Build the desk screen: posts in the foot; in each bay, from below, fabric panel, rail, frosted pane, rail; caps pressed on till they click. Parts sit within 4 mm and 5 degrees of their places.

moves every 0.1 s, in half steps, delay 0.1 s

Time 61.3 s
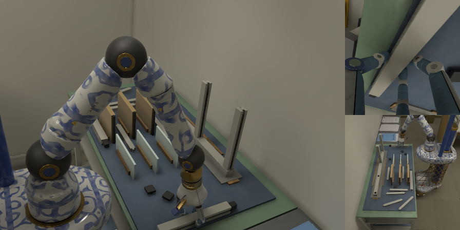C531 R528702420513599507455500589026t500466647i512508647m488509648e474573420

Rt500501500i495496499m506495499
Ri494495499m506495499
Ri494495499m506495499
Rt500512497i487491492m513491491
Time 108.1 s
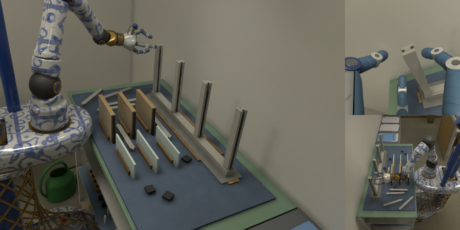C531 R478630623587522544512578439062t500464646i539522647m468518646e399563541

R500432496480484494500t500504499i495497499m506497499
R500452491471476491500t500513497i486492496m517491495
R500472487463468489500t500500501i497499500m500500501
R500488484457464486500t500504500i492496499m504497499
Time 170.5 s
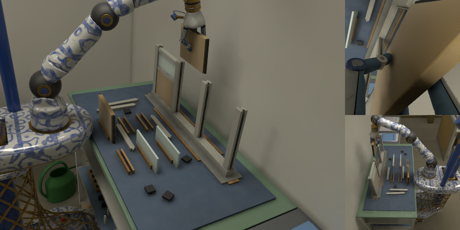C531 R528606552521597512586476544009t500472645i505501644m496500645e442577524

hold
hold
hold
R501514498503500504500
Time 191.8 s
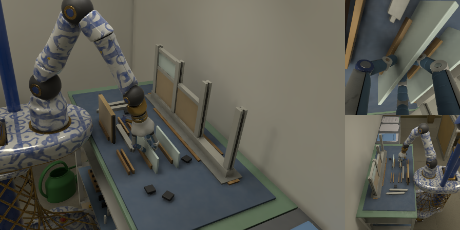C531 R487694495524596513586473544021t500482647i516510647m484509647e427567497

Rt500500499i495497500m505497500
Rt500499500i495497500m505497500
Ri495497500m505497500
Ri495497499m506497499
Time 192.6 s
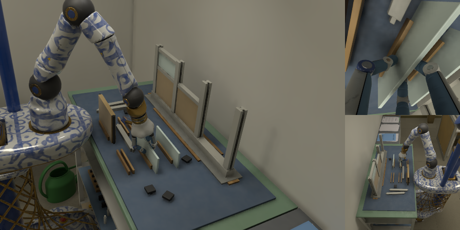C531 R487695496524596513586473544007t500482647i508505647m493504648e427567496

Rt500530481i467481468m533481467
Rt500532478i466480464m535480463
Ri466480465
hold
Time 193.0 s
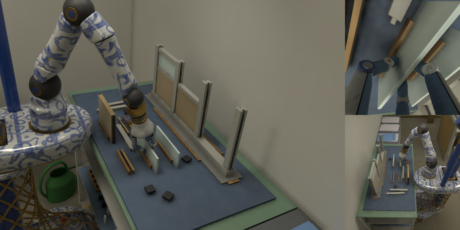C531 R487695495524596513586473544002t500485646i505503646m495503646e427567496

Rt500530480
hold
R502490501
R500478500
R503460504
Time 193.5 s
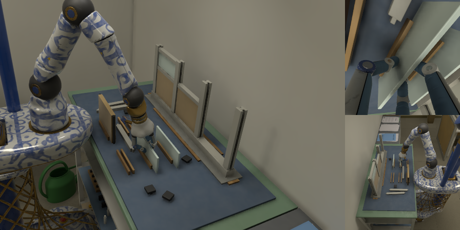C531 R487694495524596513586473544002t500485646i505503645m495503646e427567497

R507442508
R514426516500500500500
R520416527m534480465
R528412537499500502500
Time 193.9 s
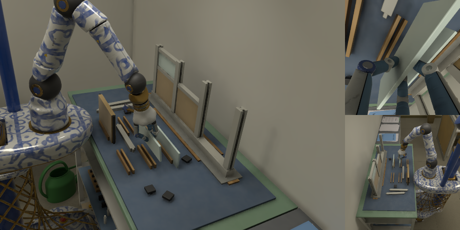C531 R489681498524596513586473544001t500485646i505503645m496503645e419563502

R535412546
R541416554499500502500
R542418557
R542418557501500503500
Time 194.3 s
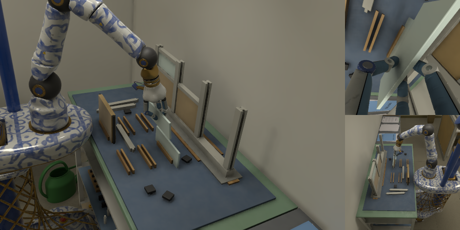C531 R497661509523597511586475544001t500485646i505503645m496503645e412560507

R544418558501500503500
R544420558499500502500
R543420559499500502500
R541418558499500502500
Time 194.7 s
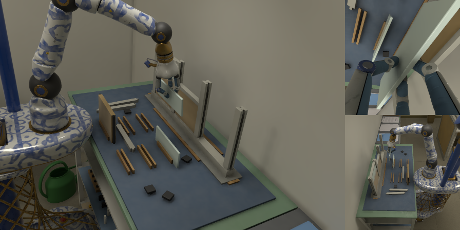C531 R506643522521597511587477544001t500485646i505503645m496503645e414561511

R544418558499500502500
R543422559
R545426560
R547436561499500502500
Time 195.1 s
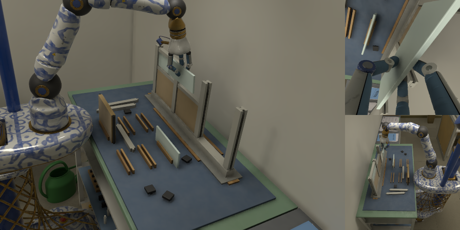C531 R516625535519598510587479544001t500485646i505503645m496503645e422564514

R547448561
R542466557
R535478546502498501500
R526490532
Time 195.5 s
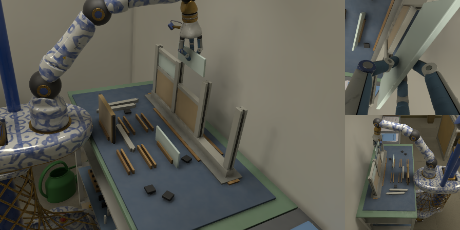C531 R525615548518598509588480544001t500485646i505503645m496503645e436572521

R518498521500500500500
R508498511
hold
hold
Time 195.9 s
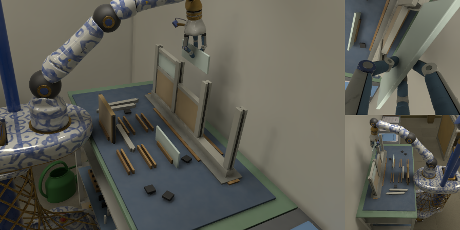C531 R528614552517598509588481544001t500485646i505503645m496503645e444579525

hold
R500508500502500505500
R500514500502502510500
R503518499502502510500
R501516498501502507500
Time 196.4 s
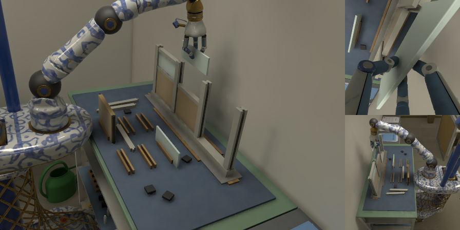C531 R528616552513599510588484544001t500485646i505503645m496503645e446581525

R501514498500502504500
R500512500500500504500
R500512500
R501510498500500500500
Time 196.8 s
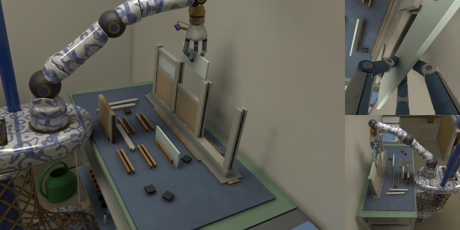C531 R528619552509599510589488543001t500485646i505503645m496503645e449584525

R500508496
R501508494
R502508496
R500508500
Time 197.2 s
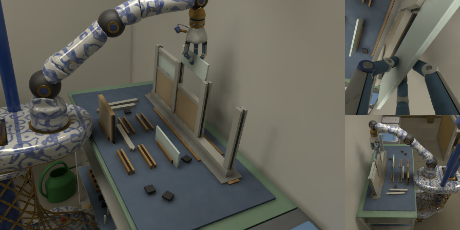C531 R528621551509599510590488543001t500485646i505503645m496503645e448583524

R498508504496500498500
R497506505495500497500
hold
hold
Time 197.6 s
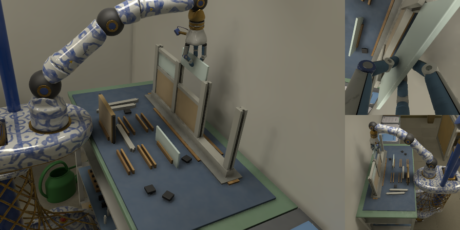C531 R528624551510599508589488543001t500485646i505503645m496503645e446582525

hold
hold
R500510500
R500524500498500499500
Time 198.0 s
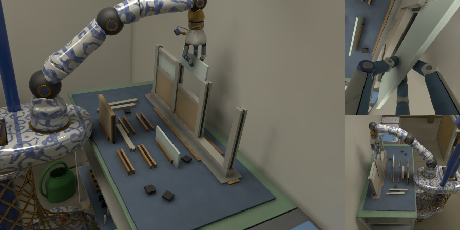C531 R528624552510599507589488543001t500485646i505503645m496503645e446582525

R497544501
R497560501498500499500
R497566501
R500566500
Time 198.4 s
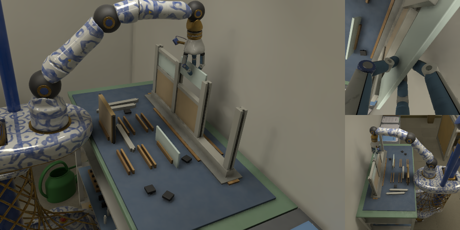C531 R528635552511599506589488543001t500485646i505503645m496503645e444579525

R500550500
R498530499
R498516499
R500508500
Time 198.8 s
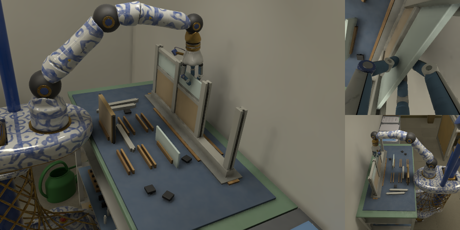C531 R528646552511599506589488543001t500485646i505503645m496503645e444579525

R500504500
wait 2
R500502500t500524486i473484476m527484476
R500504500t500508496i490494493m510494493
Rt500499500i501500500m499500500
Rt500499500
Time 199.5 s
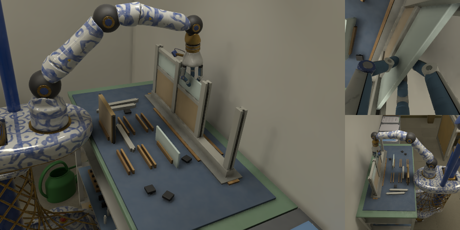C531 R528647552511599506589488543002t500485646i506503645m495503646e444579525

Rt500499500i501501500m499501500
Rt500498499i501501499m499501499
Rt500495500i506503500m494503500
Rt500488500i512507500m487507500
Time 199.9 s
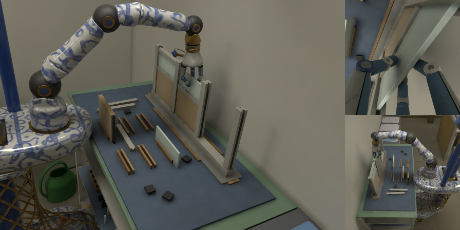C531 R528647552511599506589488543008t500482646i508505646m493505646e444579525

Rt500490501m487507501
R500494500t500498501i506504501m493503501
R500478500t500497501i507504501m493504501
R498458499t500496500i507504501m493504500
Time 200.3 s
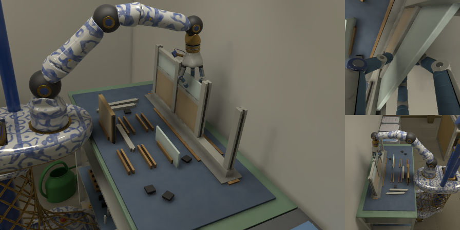C531 R528647552511599506589488543031t500472647i518511646m482511646e444579525

R493430501500502500500t500496500
R483412502500506500500t500499500i504502500
R457420504500512500500t500501500i502501500
R431444506500520500500
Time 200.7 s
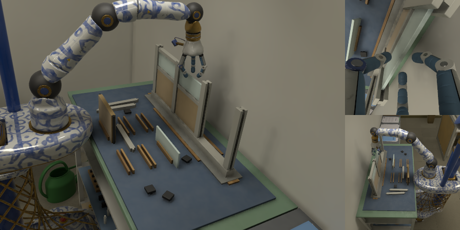C531 R527632552511599506590487541042t500469647i524514647m475515646e442577525

R407468509500528500500
R393492513499532502500
R390512514499534502500
R396526517500534500500
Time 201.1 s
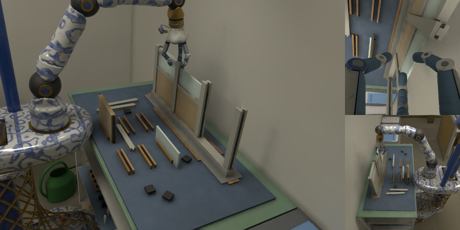C531 R507625554513599503596487523043t500470647i525515647m475515646e423565523

R401542520501534503500
R406558522501534503500
R413566526499536502500
R416568530499536502500
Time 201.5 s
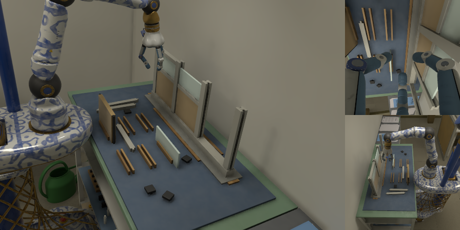C531 R485634558514599500599486496043t500470647i525515647m475515646e406559519

R421572537500538500500
R429574544500540500500
R437578550500540500500
R445580557500540500500
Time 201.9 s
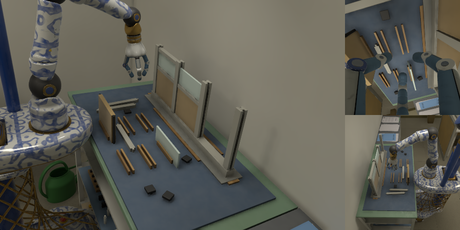C531 R467651566514599495593485468043t500470647i525515647m475515646e401558520

R455580562500542500500
R465582570502544501500
R474580574502542501500
R481580574500540500500e547540577
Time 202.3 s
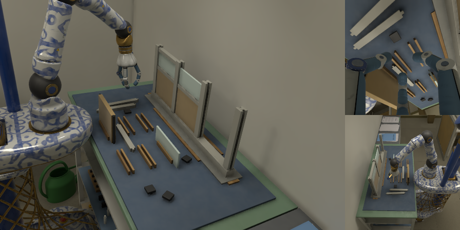C531 R457669579512599490578485440043t500470647i525515647m475515646e408562532

R487578575501540498500
R494570571503538499500
R497550553503528499500
R500530534503516499500
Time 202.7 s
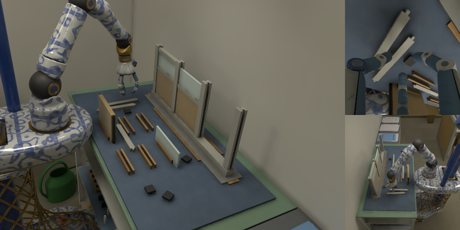C531 R453686595508599486556484419043t500470647i525515647m475515646e417572550

R501514514503508499500
hold
hold
R500498500
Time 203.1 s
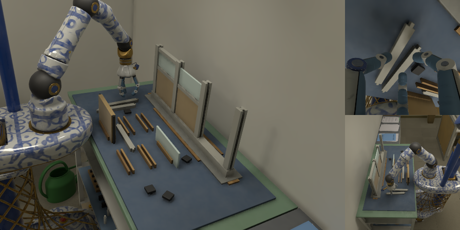C531 R453690600508599486550484415043t500470647i525515647m475515646e419576554

hold
R500500500
R503506499
R502516501
R500528500
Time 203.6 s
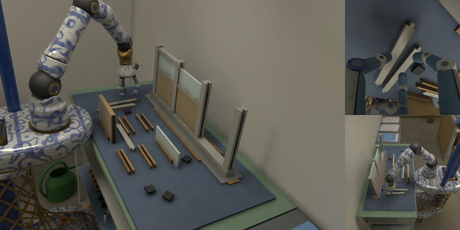C531 R453691600508599486550484415043t500470647i525515647m475515646e419576554

R500536500t500504500i497498500m502498500
R500538500t500506500i495497500m504497500
R501536503
R500528500t500506500i495497500m504498500
